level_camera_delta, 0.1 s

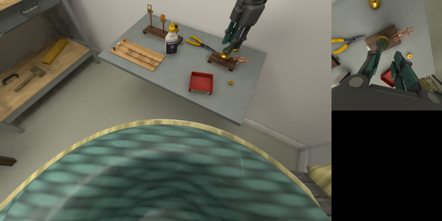R 277 371 514, 0 100 0, 30 0 -95, 33. Base. Camera 505, 0 89 46, 100 0 0

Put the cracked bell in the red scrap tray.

R496513520500503500500
